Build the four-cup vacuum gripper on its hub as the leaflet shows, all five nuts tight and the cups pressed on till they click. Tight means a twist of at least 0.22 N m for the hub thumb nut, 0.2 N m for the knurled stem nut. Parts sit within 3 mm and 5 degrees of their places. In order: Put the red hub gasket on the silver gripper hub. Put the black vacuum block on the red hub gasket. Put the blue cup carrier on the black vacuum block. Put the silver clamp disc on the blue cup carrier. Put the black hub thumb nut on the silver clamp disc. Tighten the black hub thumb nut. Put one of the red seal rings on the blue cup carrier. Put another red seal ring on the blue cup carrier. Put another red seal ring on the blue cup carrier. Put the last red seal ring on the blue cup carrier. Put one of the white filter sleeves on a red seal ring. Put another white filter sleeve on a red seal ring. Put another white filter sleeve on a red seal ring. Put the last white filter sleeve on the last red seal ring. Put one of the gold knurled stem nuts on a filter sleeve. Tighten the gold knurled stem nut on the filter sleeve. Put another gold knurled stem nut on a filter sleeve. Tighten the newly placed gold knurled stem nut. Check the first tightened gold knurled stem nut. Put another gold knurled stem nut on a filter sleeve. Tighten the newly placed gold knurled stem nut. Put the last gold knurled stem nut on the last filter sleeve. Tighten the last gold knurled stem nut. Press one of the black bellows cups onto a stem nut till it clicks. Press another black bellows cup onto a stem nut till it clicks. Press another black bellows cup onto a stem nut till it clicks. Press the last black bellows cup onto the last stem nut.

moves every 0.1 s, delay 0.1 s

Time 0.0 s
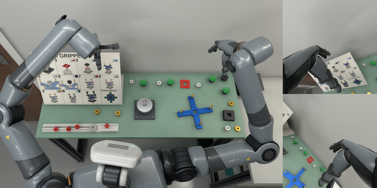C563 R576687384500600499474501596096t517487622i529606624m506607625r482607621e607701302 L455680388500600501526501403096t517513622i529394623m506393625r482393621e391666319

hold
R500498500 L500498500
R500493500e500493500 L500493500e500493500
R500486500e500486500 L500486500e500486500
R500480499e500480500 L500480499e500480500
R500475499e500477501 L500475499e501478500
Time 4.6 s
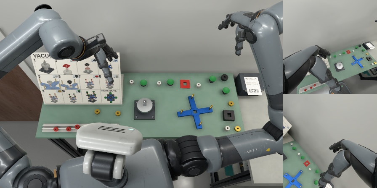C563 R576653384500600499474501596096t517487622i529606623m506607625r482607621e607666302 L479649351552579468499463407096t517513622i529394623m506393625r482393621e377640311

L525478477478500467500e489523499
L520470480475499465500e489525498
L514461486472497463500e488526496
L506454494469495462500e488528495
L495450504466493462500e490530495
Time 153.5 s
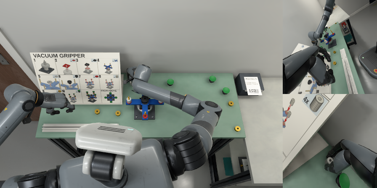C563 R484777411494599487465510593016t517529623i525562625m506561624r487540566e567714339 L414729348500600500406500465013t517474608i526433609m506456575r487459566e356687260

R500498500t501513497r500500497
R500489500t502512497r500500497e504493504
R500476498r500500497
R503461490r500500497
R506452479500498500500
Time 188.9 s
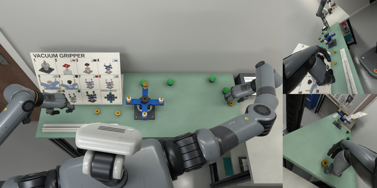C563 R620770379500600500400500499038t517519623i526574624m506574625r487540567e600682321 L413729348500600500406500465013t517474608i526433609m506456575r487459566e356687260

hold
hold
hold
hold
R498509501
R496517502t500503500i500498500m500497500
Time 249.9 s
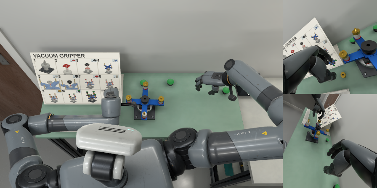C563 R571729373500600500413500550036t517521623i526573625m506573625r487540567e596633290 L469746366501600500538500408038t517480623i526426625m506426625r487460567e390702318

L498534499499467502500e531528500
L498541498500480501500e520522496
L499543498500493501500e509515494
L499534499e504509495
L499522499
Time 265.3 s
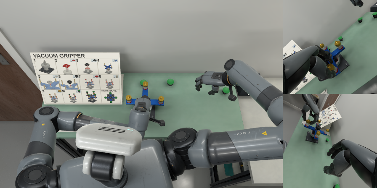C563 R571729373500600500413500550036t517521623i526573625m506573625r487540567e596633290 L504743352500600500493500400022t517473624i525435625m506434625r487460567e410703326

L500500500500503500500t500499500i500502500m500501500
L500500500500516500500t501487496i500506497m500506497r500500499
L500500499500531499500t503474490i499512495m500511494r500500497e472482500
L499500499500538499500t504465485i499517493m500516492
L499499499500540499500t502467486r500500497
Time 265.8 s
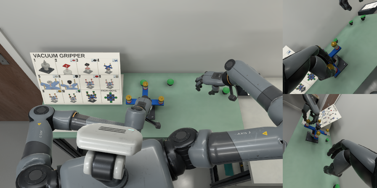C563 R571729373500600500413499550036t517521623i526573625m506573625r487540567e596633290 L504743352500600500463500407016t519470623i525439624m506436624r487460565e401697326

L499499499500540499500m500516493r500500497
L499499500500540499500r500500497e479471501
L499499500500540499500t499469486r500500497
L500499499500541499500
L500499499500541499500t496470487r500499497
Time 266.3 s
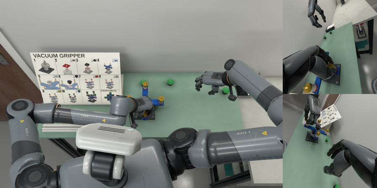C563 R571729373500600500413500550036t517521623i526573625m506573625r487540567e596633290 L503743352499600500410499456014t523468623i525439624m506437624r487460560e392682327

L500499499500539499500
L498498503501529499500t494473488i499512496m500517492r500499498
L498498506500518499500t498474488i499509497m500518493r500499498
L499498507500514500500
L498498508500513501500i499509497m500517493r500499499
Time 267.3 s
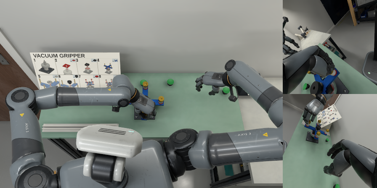C563 R571729373500600501413499550036t517521623i526573625m506573625r487540567e596633290 L503743349501600500409501542000t525455620i524445624m506442624r486457556e402677333

L498499510500539500500i499516493m500516492e535508509
L498499510501539500500t496479489i499517493e536503508
L498499510502540500500e538500507
L499499511502539500500i498519492m500514493e541498506
L500499511501538501500i498521492e539497503
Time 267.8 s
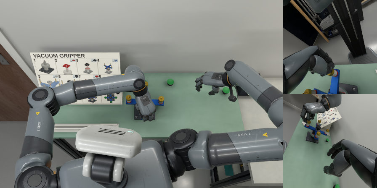C563 R571729372500600501413499550036t517521623i526573625m506573625r487540567e596633290 L503743349501600499461501592000t526450618i525441625m506446623r486457556e420680337

L500499511501525501500e525496501
Lt497484491i498523491m500512493e510498500
Li498525490
Lm500513493
Lt498486492i498525490
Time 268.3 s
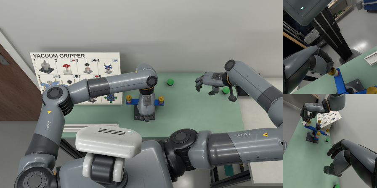C563 R571728373500600501413499550036t517521623i526573625m506573625r487540567e596633290 L502743349501600499490501600000t524446617i525439626m506448623r486457556e426679337

L500500509501498501500t497495497i499518493m500506496r500500502
L500500509501496501500t494514504i500502498m500492500r500501505
L500500510501496500500t493530506i501490500m500484501r500504507
L500501509501496500500t492534506i501489499m500485501r500502507
Lt491539507m500485501r500500506
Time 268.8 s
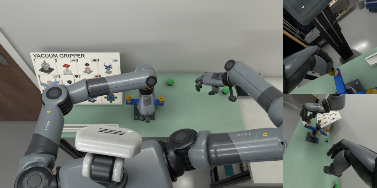C563 R571729373500600501413499550036t517521623i526573625m506573625r487540567e596633290 L503742349501600499487501599000t524447616i525434626m506438624r487460562e425679337

Lt490546507m500492501r500499504
L500501512t489549507m500496501r500500502
Lt489553505
Lt488555504
hold
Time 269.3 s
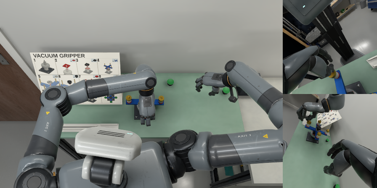C563 R571728372500600501413499550036t517521623i526573625m506573625r487540567e596633290 L503742347501600499486501599014t522457617i526427625m506427625r487460567e425679337

Lt488551503
Lt488550502
hold
hold
Lt487550502
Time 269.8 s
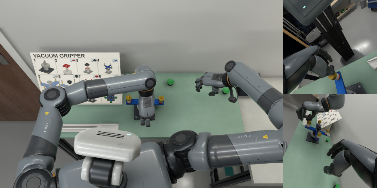C563 R571728372500600501413499550036t517521623i526573625m506573625r487540567e596633290 L503741346501600499486501599015t521459618i526427625m506427625r487460567e425679337

Lt487549503
L500505521501496501500t487547503
L501506527501479501500t488546503
L502507532501462502500e477501498
L501506531502453502500t487549504e467498497
L500505527502451501500t484551505e459495494
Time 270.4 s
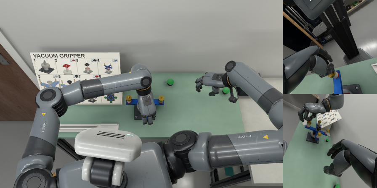C563 R571728371500600501413499550036t517521623i526573625m506573625r487540567e596633290 L504742349499600498452501588009t525452616i526427625m506427625r487460567e416679336

L498505525502451501500t482551505e461491493
L497505524502452501500e464486492
L496506524502455501500e472483493
L495507522502459500500t478543503e479480494
R499503508 L494509519501471500500t475536501
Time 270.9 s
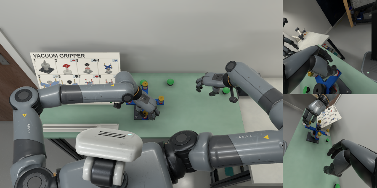C563 R572728371499600501413499550036t517521623i526573625m506573625r487540567e596633290 L505741352498600500402498521035t522479623i526427625m506427625r487460567e399670332

R499502505 L500504504499487498500t496498500
Lt507482502
L501499495501500500500t510480502
hold
R501500500 Lt503502500i500502500m500502500
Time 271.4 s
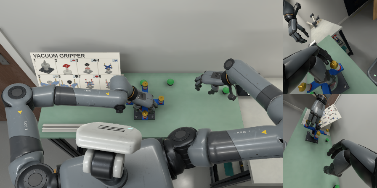C563 R571729373500600500413499549036t517521623i526573625m506573625r487540567e596633290 L504743355500600500400500502039t515483624i526427625m506427625r487460567e398670332

Lt502500500i499506500m500505500
R500501502 L500500502t501495500m500505500
R499500500 L499499500t500494500i499506500m500506500
Lt500493500i499506500m500506500
L500500498t500494500i500501500m500506500
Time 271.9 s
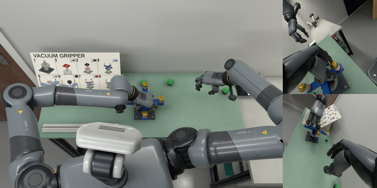C563 R571729373500600500413499550036t517521623i526573625m506573625r487540567e596633290 L504743356500600500400500502028t517478624i525433625m506434625r487460567e398670332

Lt500494499i500501499m500506499
Lt500494499m500506499
Lt500494500m500505500
Lt500496500m500504500
Lt500501500m500504500
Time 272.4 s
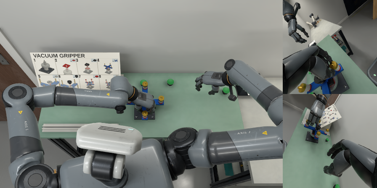C563 R571729373500600500413500550036t517521623i526573625m506573625r487540567e596633290 L504743355500600500400500502016t517470624i525433625m506443624r487460567e398670332

L499500500500510500500m500505500
L499501501500524500500i500501500m500505500
L499500500500533500500t501489498i500505499m500502499r500500499
L498500499500535500500t502476493i499513497m500507495r500500497
L498500500500535500500t504467486i498520494m500511492
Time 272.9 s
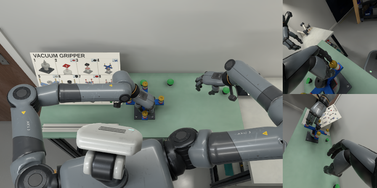C563 R572729373500600500413499550036t517521623i526573625m506573625r487540567e596633290 L504743355499600500407499537010t517466623i526431625m506448624r487460566e404675334

L497500500500536500500t504473487i498521493r500500497
L496500498500536500500i498524492m500508495r500500497e530505506
L494500497500535501500t504477488r500500497e532500506
L491500498500529501500t504479489i498521493m500508496r500500497
L495499499500491500500r500500497 B500500500
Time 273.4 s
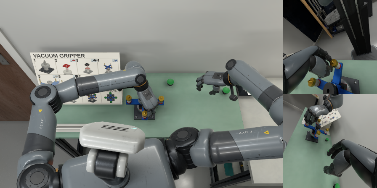C563 R573730373499600500413499550036t517521623i526573625m506573625r487540567e596633290 L506743355501600500448501585000t517456620i525433625m506452620r487460562e420679337

hold
Lt503481491i499516495m500510495r500499497
hold
R499499500 L492499499i499516494
L490499498t503485492i499515494m500510495
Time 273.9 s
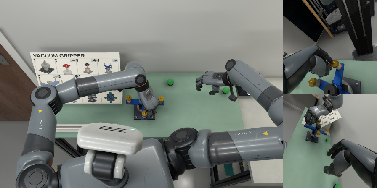C563 R572729373499600500413499550036t517521623i526573625m506573625r487540567e596633290 L507743355502600500437501578000t517451618i525439624m506452621r487459558e415679336

R496498498 L485497495501498502500t501497498i499507497m500500499r500500502
L482497493501496503500t500517504i500495500m500484502r500501505
L482498493t500528505i501489500m500478502r500502507
R494497498 L483500495500498502500t499530506i501488501m500482503r500501506e491494499
R493496498 Lt503531506m500486502r500500505
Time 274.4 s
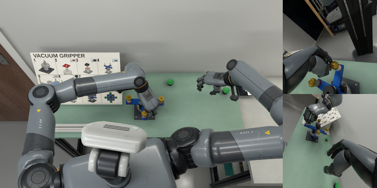C563 R573730373499600500413499550036t517521623i526573625m506573625r487540567e596633290 L506742353500600500435500576003t512454618i525432624m506437623r487460563e412678336

Lt507533506i500497500m500494501
Lt511532505
Lt505511501i500501500
R503501500 Lt500496500
R505501498 L504500500t498491500
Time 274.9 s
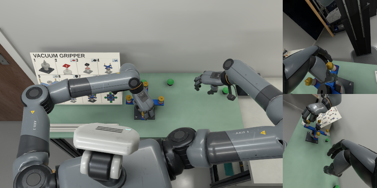C563 R570729374500600500413500549036t517521623i526573625m506573625r487540567e596633290 L501743353499600500433499575046t519489624i526427625m506426625r487460567e410677335

Lt498492500
R499499499
hold
R498500500
R499500501 L499500500
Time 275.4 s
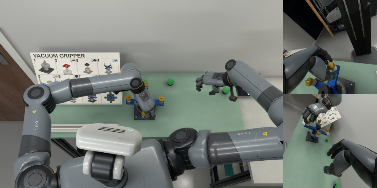C563 R572729373500600500413500550036t517521623i526573625m506573625r487540567e596633290 L502743353499600501433499575036t517479624i526427625m506427625r487460567e411677336

L498500501
hold
hold
hold
hold
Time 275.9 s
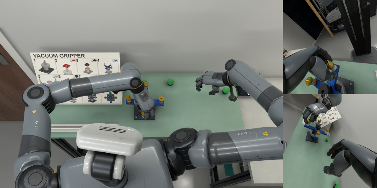C563 R572729373500600500413500550036t517521623i526573625m506573625r487540567e596633290 L502743354499600501434499575036t517479624i526427625m506427625r487460567e411677336

L502500496500480499500
L503501493500461499500i500501500
L501500493500455500500e469480492
L500499497500457500500e478472494
Re500500499 L501499499500459499500e481482493
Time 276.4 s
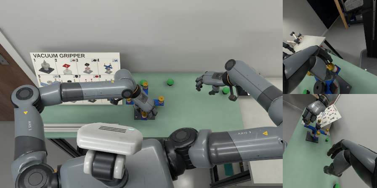C563 R571729373500600500413500550036t517521623i526573625m506573625r487540567e596633290 L502743352498600501405498531035t517479624i526428625m506427625r487460567e399670332

L503500498499462499500e480513490
L503499498499469499500e483532489
L501500499500482499500
L499500500501494499500
L500500500
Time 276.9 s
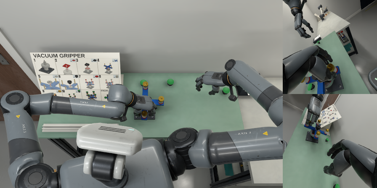C563 R571729373500600500413499550036t517521623i526573625m506573625r487540567e596633290 L503743352500600500402500479035t517479624i526428625m506427625r487460567e393677329

hold
Lt500495500i500505500m500505500
L500499500
Lt500495500i499506500m500505500
Lt500495500i499506500m500505500
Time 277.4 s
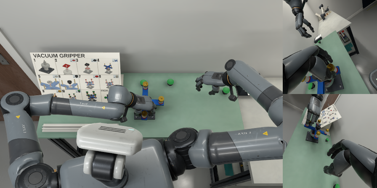C563 R572729373500600500413499550036t517521623i526573625m506573625r487540567e596633290 L503743352500600500402500480027t517475624i525432625m506431625r487460567e393677328

Lt500496500i499506500m500505500
L500501500t500496500i499506500m500505500
L500501500500503500500t500497499i500502499m500502499
L499501500500512500500t501483495i499508497m500507497r500499498
L498501500500520500500t503471489i499513495m500512494r500500497
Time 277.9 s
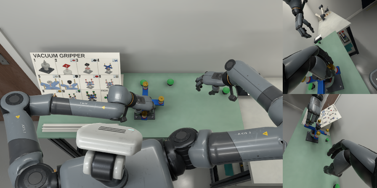C563 R572729373500600500413499550036t517521623i526573625m506573625r487540567e596633290 L503743352500600500401500484019t517472624i525437625m506436625r487460567e393675329

L499500500500523500500t504466486i499517494m500516493
L500500500500523500500t502468486i499518493r500500497
L500500500500524500500i498519493r500500497
L499499499500524500500r500500497
L499499499500524500500t497469487r500500497
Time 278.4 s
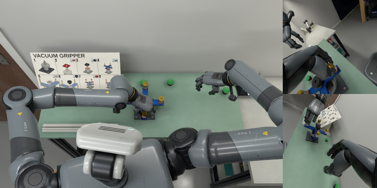C563 R572729373500600500413500550036t517521623i526573625m506573625r487540567e596633290 L503743352500600500403500526015t522469623i525437625m506438624r487460562e398675332

L499499500500522500500
L500500500500497500500t494470487m500515493r500499497
hold
hold
Lt494470487r500499499
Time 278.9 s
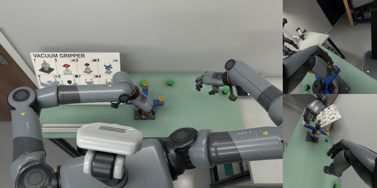C563 R571729373500600500413500550036t517521623i526573625m506573625r487540567e596633290 L503743352500600500406500535014t522468623i525439624m506436624r487459558e399676332

hold
Lt497476490i499513495m500513494r500499499
L500499500500499500500t497490497i500505498m500505498
L500498500500497500500t500501500i500499500m500499500r500501501
L500498500500497500500t500501500i500499500m500499500r500501501
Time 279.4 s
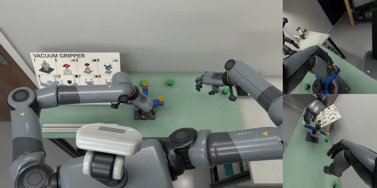C563 R572729373500600500413499550036t517521623i526573625m506573625r487540567e596633290 L503743352500600500406500533016t522469623i525438625m506436624r487458557e399675332

L500499500500498500500t500501500i500499500m500498500
L500500500t499501500i500498500m500498500
Lt499505500i500495500m500495500r500500501
Lt496509500i501490500m500491500r500501504
Lt495510500i501492500m500494500r500501506
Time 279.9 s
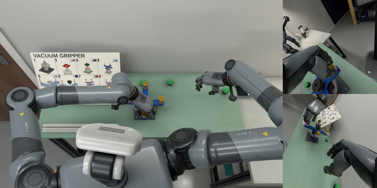C563 R572729373500600500413499550036t517521623i526573625m506573625r487540567e596633290 L503743352500600500405500530025t522473624i525433625m506431625r487459558e399675332

Lt496505500i500496500m500498500r500501506
Lt497501500r500500505
hold
hold
hold
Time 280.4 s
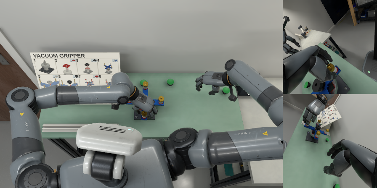C563 R572729373500600500413499550036t517521623i526573625m506573625r487540567e596633290 L503743352500600500405500530036t517479624i526427625m506427625r487460566e399675332

hold
L501500499
hold
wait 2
L499500501500492501500
L499500501500485501500
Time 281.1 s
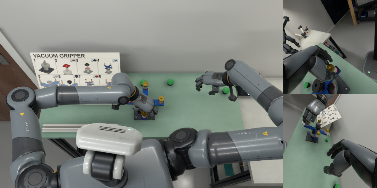C563 R572729373500600500413499550036t517521623i526573625m506573625r487540567e596633290 L503743352499600500403499526036t517479624i526427625m506427625r487460566e398674332

L500500500500483500500e493489498
L500500499500482500500
L500500500500482500500
L500500500500483500500
L501500500500490499500
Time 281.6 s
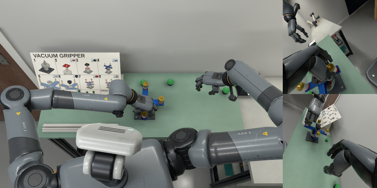C563 R572729373500600500413499550036t517521623i526573625m506573625r487540567e596633290 L503743352499600500400499493036t517479624i526427625m506427625r487460566e395671330

hold
L500500500500499500500
hold
hold
L500499499t500497500i500503500m500503500
Lt500495500i500505500m500505500
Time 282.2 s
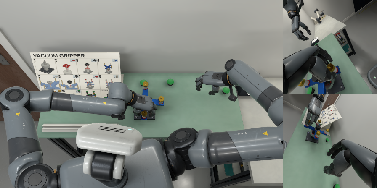C563 R572729373500600500413499550036t517521623i526573625m506573625r487540567e596633290 L503743352500600500400500490035t517479624i526427625m506428625r487460566e394672330

L500499500501500500500t500495500i500505500m500505500
L500500500t500496500i499505500m500505500
Lt500496500i499505500m500505500
Lt500496500i499505500m500505500
L504500499t500501500i499506500m500505500
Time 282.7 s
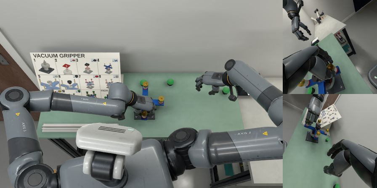C563 R572729373500600500413499550036t517521623i526573625m506573625r487540567e596633290 L503743352500600500400500490022t517473624i525435625m506435625r487460566e394672330

L507500499i499506500m500501500
L506500500i499506500
Li499506500m500498500
Li499506500
Lt500494499i500502499m500501499
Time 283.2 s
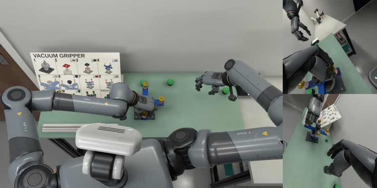C563 R571729373500600500413500550036t517521623i526573625m506573625r487540567e596633290 L505743352499600500400500490022t516479624i524444625m506436625r487460566e396672331

Lt501481496i500506497m500508497r500500499
Lt503469491i499512494m500513495r500500497
L501500500t504461485i499517492m500515493
Lt504463486r500500497
Lt504463486i499518492m500513494r500500497
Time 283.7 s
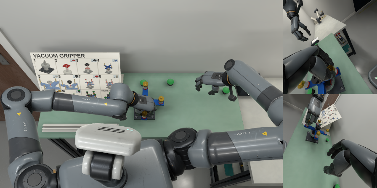C563 R571729373500600500413500550036t517521623i526573625m506573625r487540567e596633290 L505743351499600500401500490016t517475624i524445624m506442623r487460564e396672331

hold
Lr500500497
Lr500500497
hold
L503500501r500499498
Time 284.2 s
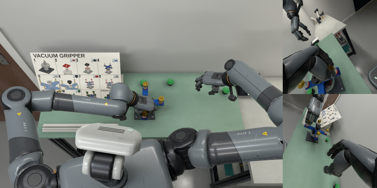C563 R571729373500600500413500550036t517521623i526573625m506573625r487540567e596633290 L505743351499600500401499490016t516476624i524445624m506442623r487460559e396672331

hold
hold
Lr500499499
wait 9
L503500501
hold
hold
Lt503471491i499513495m500509496
L499499501t501490498i500504499m500503499
L496499501t500501500i500499500m500499500
